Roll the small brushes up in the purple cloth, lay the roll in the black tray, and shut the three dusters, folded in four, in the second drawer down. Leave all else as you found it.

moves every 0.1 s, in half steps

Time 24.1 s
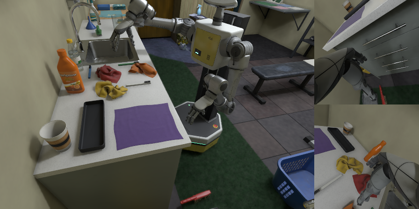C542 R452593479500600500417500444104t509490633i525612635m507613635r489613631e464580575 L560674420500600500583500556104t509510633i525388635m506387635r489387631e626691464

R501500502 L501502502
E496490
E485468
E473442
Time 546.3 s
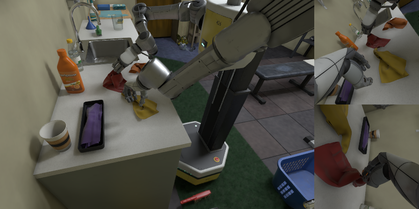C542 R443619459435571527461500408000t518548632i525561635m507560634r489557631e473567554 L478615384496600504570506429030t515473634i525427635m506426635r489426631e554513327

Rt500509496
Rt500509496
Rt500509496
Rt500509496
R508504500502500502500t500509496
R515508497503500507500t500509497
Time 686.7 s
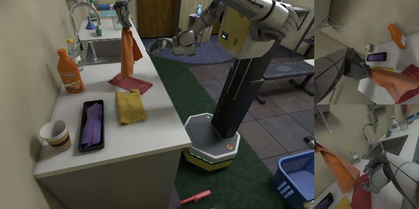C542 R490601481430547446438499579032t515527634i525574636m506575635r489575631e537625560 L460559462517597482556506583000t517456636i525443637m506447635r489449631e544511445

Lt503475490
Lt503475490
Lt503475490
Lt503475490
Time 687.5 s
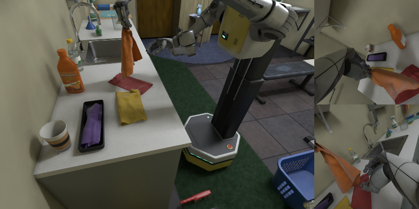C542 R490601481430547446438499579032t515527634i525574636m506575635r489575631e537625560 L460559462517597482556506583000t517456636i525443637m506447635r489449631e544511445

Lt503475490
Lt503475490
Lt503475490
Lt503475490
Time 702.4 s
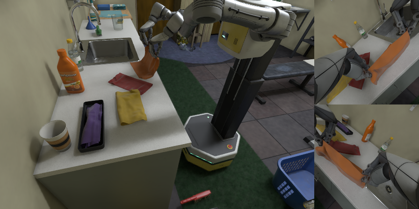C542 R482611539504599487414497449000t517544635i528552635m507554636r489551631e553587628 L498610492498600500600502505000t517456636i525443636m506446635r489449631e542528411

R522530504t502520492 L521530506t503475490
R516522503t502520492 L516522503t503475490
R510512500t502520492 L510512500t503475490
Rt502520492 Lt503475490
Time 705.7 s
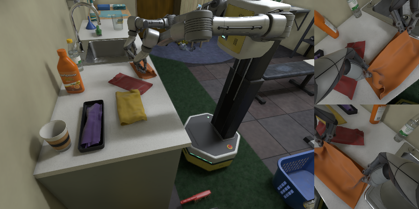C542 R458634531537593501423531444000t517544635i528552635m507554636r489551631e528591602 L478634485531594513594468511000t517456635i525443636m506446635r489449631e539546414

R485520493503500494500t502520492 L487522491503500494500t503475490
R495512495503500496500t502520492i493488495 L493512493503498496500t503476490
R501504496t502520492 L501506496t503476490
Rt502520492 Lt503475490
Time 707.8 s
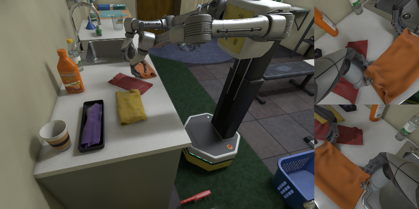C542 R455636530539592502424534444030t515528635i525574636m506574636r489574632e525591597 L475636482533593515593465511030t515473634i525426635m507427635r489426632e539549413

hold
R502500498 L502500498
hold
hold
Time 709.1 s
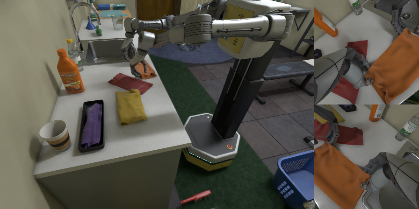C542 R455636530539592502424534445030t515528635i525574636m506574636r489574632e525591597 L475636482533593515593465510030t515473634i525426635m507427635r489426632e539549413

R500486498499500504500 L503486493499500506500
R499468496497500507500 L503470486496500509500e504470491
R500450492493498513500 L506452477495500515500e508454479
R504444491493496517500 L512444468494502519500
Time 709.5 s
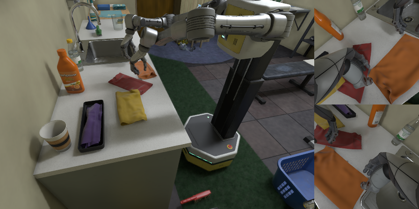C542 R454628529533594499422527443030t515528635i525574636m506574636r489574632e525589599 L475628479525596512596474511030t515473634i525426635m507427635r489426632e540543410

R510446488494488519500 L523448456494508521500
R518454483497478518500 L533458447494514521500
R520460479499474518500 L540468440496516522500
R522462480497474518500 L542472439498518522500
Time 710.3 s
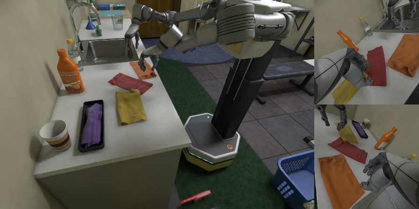C542 R461611522506600501442504419030t515528635i525574636m506574636r489574632e528585605 L489613455493600503599507489030t515473634i525426635m507427635r489426632e558535379

R519472485497480514500 L536482448497514518500e554496439
R514480489498486510500 L526486460498510512500e540498459
R509492496499492504500 L514496478499506504500e523500478
R504498499 L505500493
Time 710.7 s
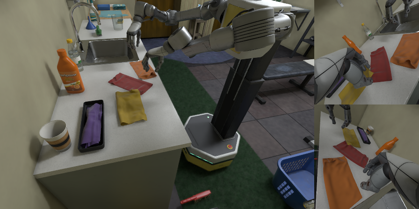C542 R463608520500600500450500414030t515528635i525574636m506574636r489574632e528584607 L493610448486599503597514483030t515473634i525426635m507427635r489426632e567535369

hold
hold
L516504483498506500500
L530508461498510500500
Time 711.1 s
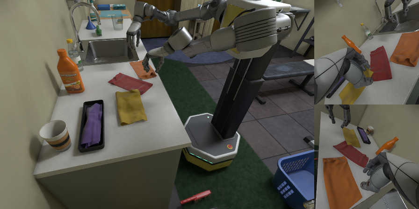C542 R463608521501600500450500414030t515528635i525574636m506574636r489574632e528584607 L494611446486599502597514480030t515473634i525426635m507427635r489426632e568535368

L547512438499516496500
L556516421499520494500e578482444
L561518414499522494500e585478447
L562518412499522494500e588474454
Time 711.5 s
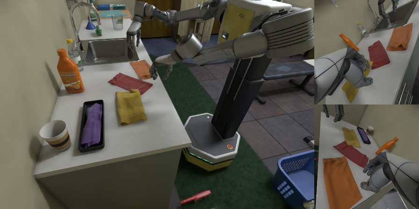C542 R463608520501600500450500414030t515528635i525574636m506574636r489574632e528584607 L506614430490599503594510467030t515473634i525426635m507427635r489426632e583533357

L563518414499522494500e587470462
L563518416497522495500e581468471
L564524423497520495500
L567532429499518496500
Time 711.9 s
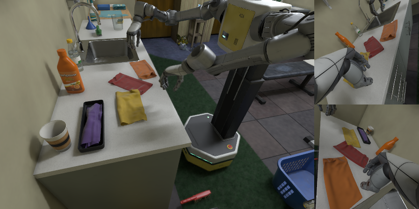C542 R463608520501600500450500414030t515528635i525574636m506574636r489574632e528584607 L519618413493600502588507453030t515473634i525426635m507427635r489426632e602529349

L572544443502512498500
L576554455504504503500
L580564464505500505500
L581566471505500507500
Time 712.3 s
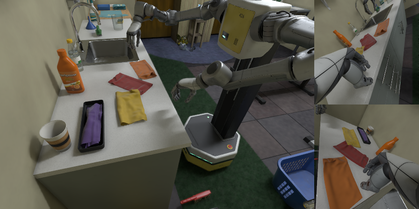C542 R463608520501600500450500414030t515528635i525574636m506574636r489574632e528584607 L534629404491599505586511450030t515473634i525426635m507427635r489426632e619537344

L578568474505500507500
L571568479504500509500
L555562488506498509500
L540558495506496511500
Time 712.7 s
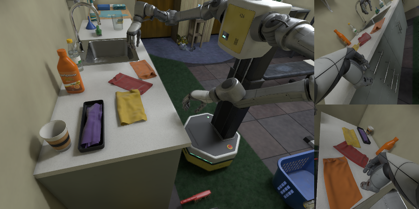C542 R463608520501600500450501414030t515528635i525574636m506574636r489574632e528584606 L547641401484598508585518451030t515473634i525426635m507427635r489426632e636551341

L528556503508494514500
L516558513509490518500
L507560518508486522500
L501564525510484524500
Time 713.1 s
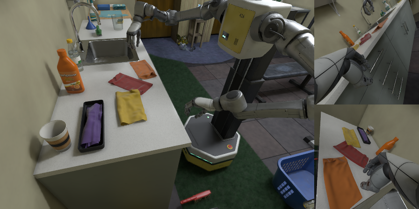C542 R463608520501600500450501414030t515528635i525574636m506574636r489574632e528584606 L549653403470595512585532458030t515473634i525426635m507427635r489426632e650574344

L498572530511482529500
L494578533512480531500
L494578533512478531500
L494578533510478531500
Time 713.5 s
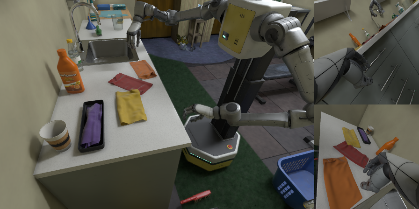C542 R463608520501600500450501414030t515528635i525574636m506574636r489574632e528584606 L547667409450585514581552473030t515473634i525426635m507427635r489426632e670613368

L494578533510480531500
L490578533510480531500
L483578533511480529500
L479578533511480529500
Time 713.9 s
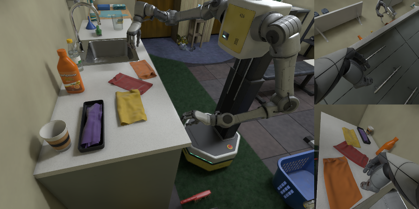C542 R463608521500600500450500414030t515528635i525574636m506574636r489574632e528584606 L544683416431572512571570488030t515473634i525426635m507427635r489426632e676641417

L474576532512480531500
L469576533512478531500
L467574532513480529500e410520597
L470568531513482527500e417514551
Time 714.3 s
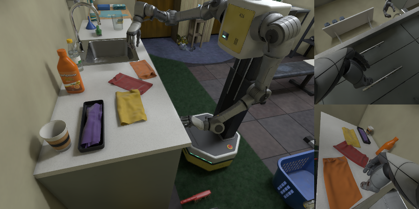C542 R463608521501600500450500414030t515528635i525574636m506574636r489574632e528584606 L537697422416553507554584505030t515473634i525426635m507427635r489426632e659649448

L475554524510484520500e435510518
L482540517508488514500e454506505
hold
L498508502
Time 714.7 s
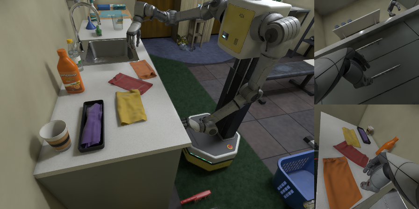C542 R463608521501600500450501414030t515528635i525574636m506574636r489574632e528584606 L534703425411545503545588512030t515473634i525426635m507427635r489426632e649650450

hold
hold
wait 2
L500502498
L500504498
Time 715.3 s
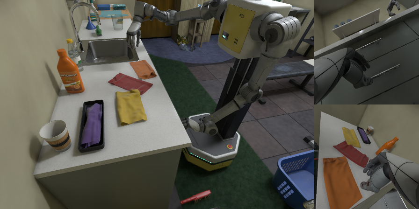C542 R463608521501600500450500414030t515528635i525574636m506574636r489574632e528584606 L533703425411546503546588512030t515473634i525426635m507427635r489426632e649650450

L500504498500500502500
L500502498
hold
hold
L498504500
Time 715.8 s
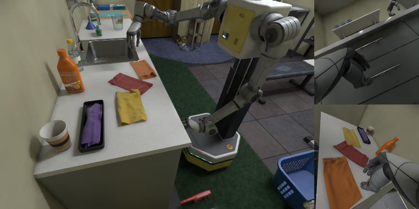C542 R463608521501600500450500414030t515528635i525574636m506574636r489574632e528584606 L533704425411545503545589512030t515473634i525426635m507427635r489426632e648650450

L494506499
L492506498
L492506498e498502489
L490506498e498502487
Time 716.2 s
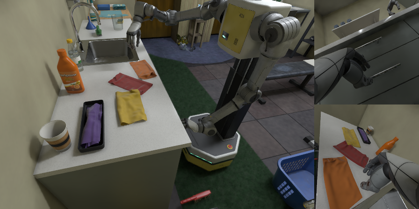C542 R463608521501600500450500414030t515528635i525574636m506574636r489574632e528584606 L531704425411545503545589512030t515473634i525426635m507427635r489426632e646651449

L490508498e496502489
L490508500e493500493
R502500498 L492506500e495500493
L492506498e495500493
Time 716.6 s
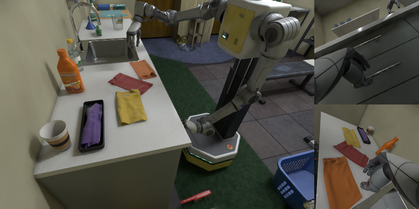C542 R463608521501600500450500414030t515528635i525574636m506574636r489574632e528584606 L529705425411545503545589512030t515473634i525426635m507427635r489426632e645651446

L490508498e493500493
L490506498e493500493
L490506498e493500493
L492508498500500498500e495500493
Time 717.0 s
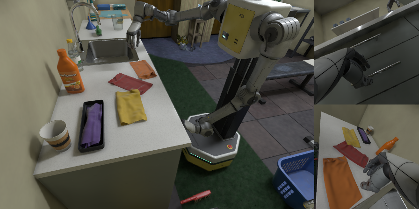C542 R463608521501600500450500414030t515528635i525574636m506574636r489574632e528584606 L527706425411545503545589512030t515473634i525426635m507427635r489426632e642651445

L490508500e493500493
L490506498e493500493
L490506498e491502492
L492506498e491502492
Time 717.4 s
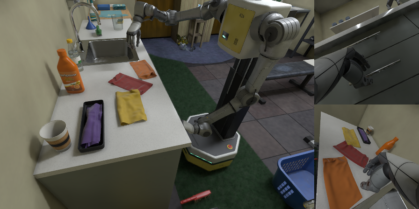C542 R463608521501600500450500414030t515528635i525574636m506574636r489574632e528584606 L525708425411546503546588512030t515473634i525426635m507427635r489426632e640651443

L492508500e491500494
L490508498e491500496
L490506498
L490506498
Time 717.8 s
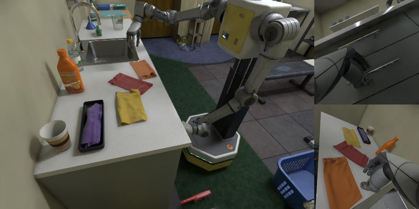C542 R463608521501600500450500414030t515528635i525574636m506574636r489574632e528584606 L522709424411546503546588512030t515473634i525426635m507427635r489426632e638652442

L492506498
L492508498
L492506498
L494504499
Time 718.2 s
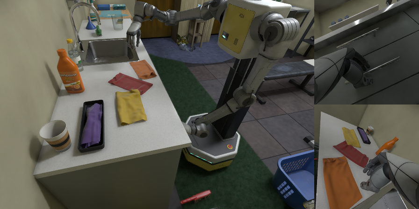C542 R463608521501600500450500414030t515528635i525574636m506574636r489574632e528584606 L520710424411546503546588512030t515473634i525426635m507427635r489426632e635652441

L498504500
hold
hold
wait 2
Lt501494500i500503500m500504500r500504500
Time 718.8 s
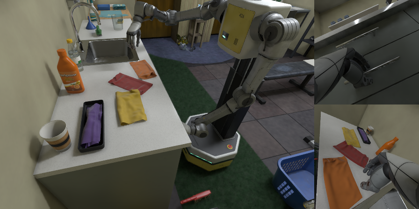C542 R463608521501600500450500414030t515528635i525574636m506574636r489574632e528584606 L520710424411546503546588512030t515473634i525426635m507427635r489426632e634652441

Lt501493500i500505500m500505500r500506500
Lt501493500m500505500
Lt501495500i500505500m500505500r500506500
Lt501495500i500505500m500505500r500506500
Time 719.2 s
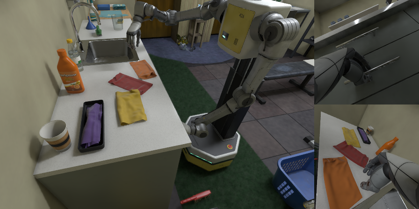C542 R463608521501600500450500414030t515528635i525574636m506574636r489574632e528584606 L520710424411546503546588512016t516464635i525432635m507433635r489434632e634652441

Lt501495500i500505500m500505500r500506500
Lt501495500i500505500m500505500r500506500
Lt501495500i500505500m500505500r500506500
Lt500500499i500505500m500505500r500506500
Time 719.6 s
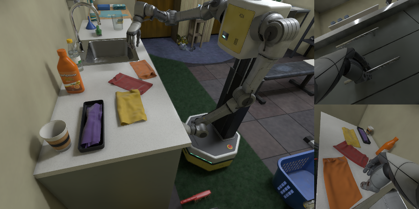C542 R463608521501600500450500414030t515528635i525574636m506574636r489574632e528584606 L520710424411546503546588512006t517460635i525437636m507439636r489441632e634652441

Li499501500m500506500
Lt501493498i499504499m500502499r500502499
Lt502480494i498509496m500503498r500503499
Lt504470488i498516493m499505496r500504498
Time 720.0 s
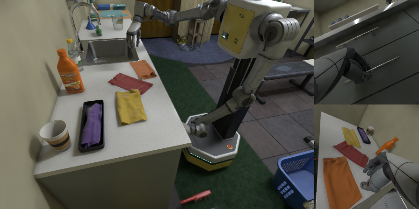C542 R463608521501600500450501414030t515528635i525574636m506574636r489574632e528584606 L520710424411546503546588512002t517459634i525439635m507442635r489443632e634652441

Lt504468486i497517493m499508496r500505498
Lt503470486i497517492r500505498
Lt503471486i496518492m500507496
Lt503472487
Lt503472487r501505498
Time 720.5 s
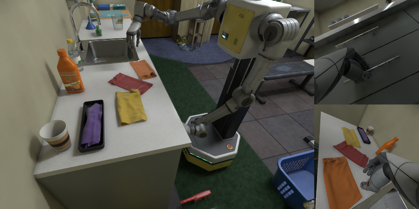C542 R463608521501600500450501414030t515528635i525574636m506574636r489574632e528584606 L520710424411546503546588512000t517456634i523439635m506443634r488444631e634652441

Lt502472487
Lt502472487
Lt502472487
L508496500t502472487
L512496502t502472487
L516496503t502472487
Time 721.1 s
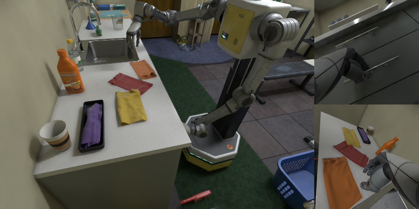C542 R462608520501600500450501414030t515528635i525574636m506574636r489574632e528584606 L520710424411546503546588512000t517457634i523439635m506443634r489445631e634652441

L520496504t501472487
L522496504t501472487
L524496505t503471487i499517493
L524496505t503471487
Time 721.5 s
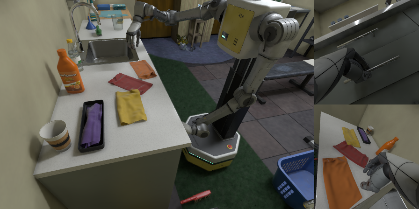C542 R462608521501600500450501414030t515528635i525574636m506574636r489574632e528584607 L522710425411546503546588512000t517456634i524439635m506443634r489445632e636652442

L524494505t503471487
L522494504t503471486
L518494503t503471486
L516494503501500504500t503471486
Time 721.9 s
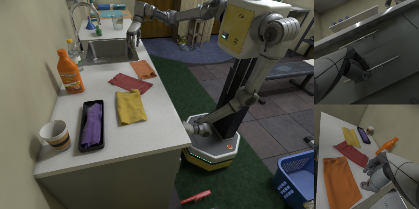C542 R463608521501600500450501414030t515528635i525574636m506574636r489574632e528584606 L526710426411546503546588512000t517457634i524440635m506444634r489445631e640652443

L514494503t504471486
L516494503t504470486
L516494503t504471486
L516494503t504471486
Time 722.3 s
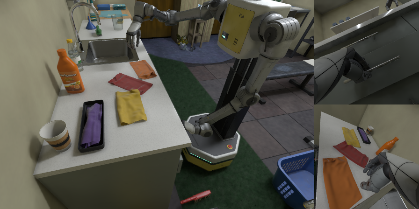C542 R463608520501600500450501414030t515528635i525574636m506574636r489574632e528584606 L528710426411546504546588512000t517457634i524440635m506444634r489445631e641652443

Lt504471486
Lt504470486
Lt504470486
Lt504470486m500505498
L504494501t503471486m499506497
L512494502t503471486
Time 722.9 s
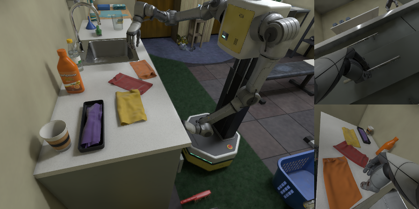C542 R463608520501600500450501414030t515528635i525574636m506574636r489574632e528584606 L529710427411545503545588512000t517457634i524440635m506444634r489445631e642652443

L521494506t503471486
L533494508t503471486
L543494510t503471486
L544494513t503471486
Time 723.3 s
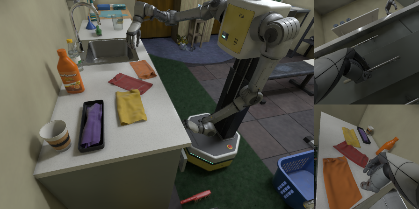C542 R463608520501600500450501414030t515528635i525574636m506574636r489574632e528584606 L535710428411546503546588512000t517457634i524440635m505444634r489445631e647651445

L544494513t503471486
L544494513t503471486
L544494513500500502500t503471486
L544494513t503471486
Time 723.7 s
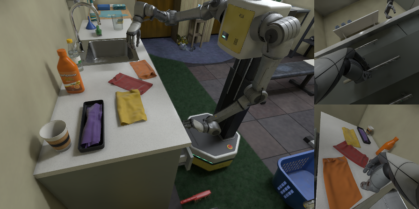C542 R463608520501600500450501414030t515528635i525574636m506574636r489574632e528584606 L543710430411546503546588512000t517457634i524441635m505444634r489446631e654650447

L544494513t503471486
L544494513t503471486
L544494515t503471486
L542494514t503471486
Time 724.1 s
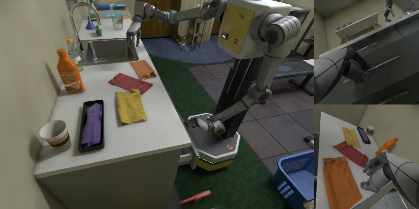C542 R463608520501600500450501414030t515528635i525574636m506574636r489574632e528584606 L552710433411546503546588512000t517457634i524441635m505444634r489446631e661648449

L544494515t503470486
L544494515500500502500t503471486
L544494515t503471486
L544494515t503470486
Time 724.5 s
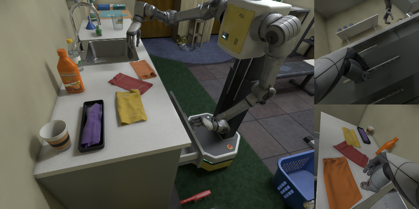C542 R463608520501600500450501414030t515528635i525574636m506574636r489574632e528584606 L560710435411546503546588512000t517457634i524441635m505445634r489446631e667647451

L544494515t503470486
L544494517t503470486
L540494516t503470486
L534494513t503470486
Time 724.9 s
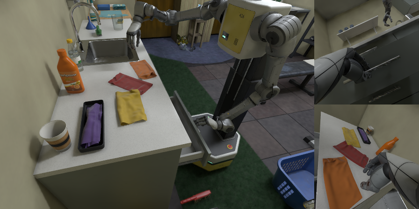C542 R463608520501600500450501414030t515528635i525574636m506574636r489574632e528584606 L569710437411546503546588512000t517457634i524441635m505445634r489446631e673644452

L524494511t503470486
L513494509t503470486
Lt503470486
Lt503470486
Lt503470486
L503494507t503470486
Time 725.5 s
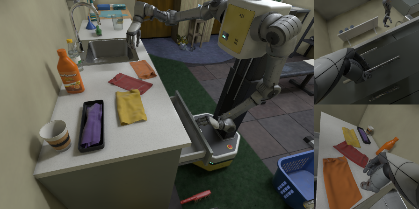C542 R463608520501600500450501414030t515528635i525574636m506574636r489574632e528584606 L571710437411545503545588512000t517457634i524441635m505445634r489446631e674644453

L507494507t503470486
L513494509t503470486
L515494509t503470486
L515494509t503470486
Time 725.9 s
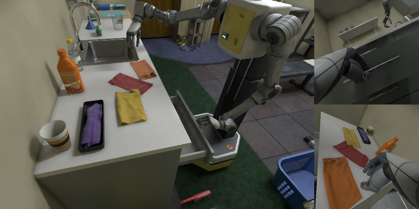C542 R463608520501600500450501414030t515528635i525574636m506574636r489574632e528584606 L573710438411546503546588512000t517457634i524441635m505445634r489446631e675643453

L515494509t503470486
L515494509t503470486
L515494509t503470486
L513494509t503470486
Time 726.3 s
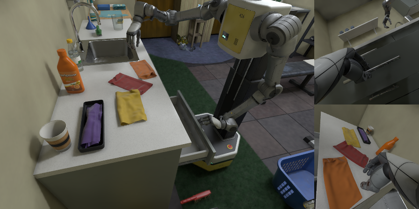C542 R463608520501600500450501414030t515528635i525574636m506574636r489574632e528584606 L575710438411545503545588512000t517457634i524441635m505445634r489446631e677643453

L514494511t503470486
L514494511t503470486
L514494511t503470486
L513494509t503470486
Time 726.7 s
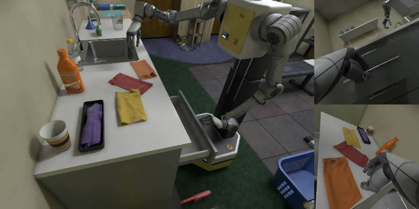C542 R463608520501600500450501414030t515528635i525574636m506574636r489574632e528584606 L577710439411546503546588512000t517457634i524441635m505445634r489446631e678642454

L513494509t503470486
L514494511t503470486
L514494511t503470486
L514494511t503470486
